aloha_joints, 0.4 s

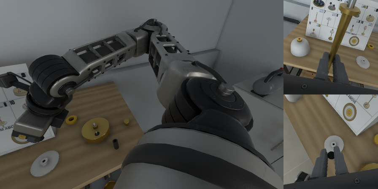R joints 105 58 -100 136 -112 63 56, 409 -128 966, 51 29 -81, 49 -87 -1, 15. L joints 15 69 -8 138 -119 48 21, 438 191 1019, 74 -52 -42, -57 -82 0, 11. Torso joints 359. Base. Head -65 38. Camera 77 -78 1245, 33 -71 -62, -91 -42 0
[0.262, 1.196, -0.147, 2.416, -2.074, 0.835, 0.364, 0.10, 1.826, 1.013, -1.752, 2.376, -1.961, 1.098, 0.978, 0.13, 0.359, 0.000, 0.000, 0.000, -1.134, 0.662]

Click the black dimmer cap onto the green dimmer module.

[0.257, 1.198, -0.142, 2.417, -2.073, 0.831, 0.364, 0.00, 1.825, 1.006, -1.751, 2.373, -1.962, 1.100, 0.983, 0.07, 0.359, 0.000, 0.000, -0.185, -1.133, 0.662]
